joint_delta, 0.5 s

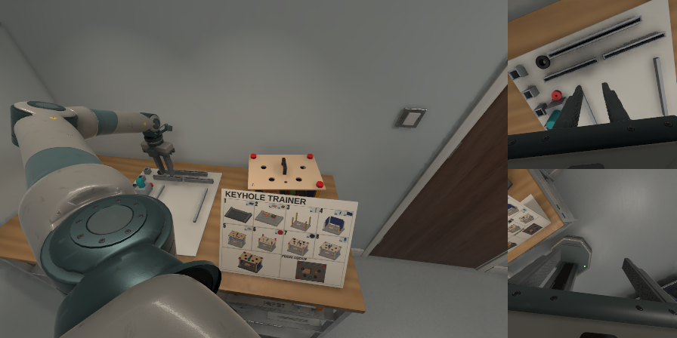R joints 129 48 -99 116 -58 97 -111, 467 -233 502, 0 0 -100, 0 -100 0, 128. L joints 79 99 -108 71 -77 64 -2, 278 850 104, 0 -1 -100, 50 -87 1, 40. Torso joints 847. Base. Head 47 41. Camera 111 64 730, 51 55 -66, 74 -68 0

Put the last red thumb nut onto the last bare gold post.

R501500501498501502499500 L484468352298710437377500 T498 B500500500
